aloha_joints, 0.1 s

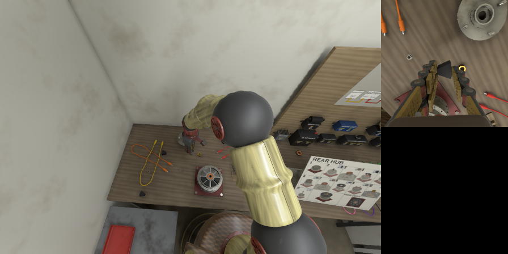R joints -42 21 30 96 0 32 -35, 435 363 133, 0 0 -100, 97 -23 0, 27. Torso joints 293. Base. Camera 44 222 972, 53 19 -82, 35 -94 0
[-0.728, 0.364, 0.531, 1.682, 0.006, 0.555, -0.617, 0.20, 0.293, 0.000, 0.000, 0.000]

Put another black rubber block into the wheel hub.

[-0.673, 0.251, 0.568, 1.814, -0.004, 0.513, -0.706, 0.00, 0.293, 0.000, 0.000, 0.000]
